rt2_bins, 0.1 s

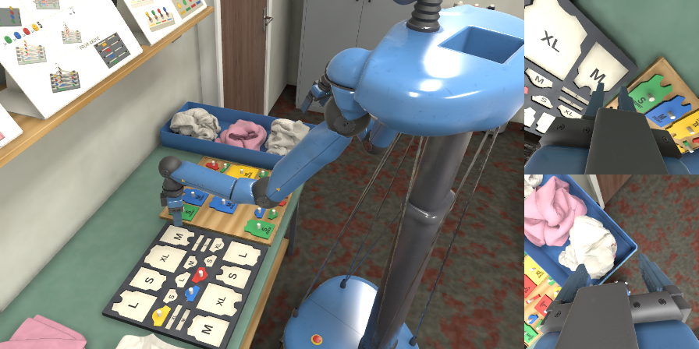R 517 -308 227, 41 -9 -91, -21 -98 0, 94. L 548 426 66, -1 0 -100, 80 -60 -1, 28. Base. Camera -355 1058 1105, 51 -60 -62, -75 -66 2

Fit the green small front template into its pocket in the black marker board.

0 128 128 128 128 128 128 0 140 114 127 128 128 128 179 128 128 128
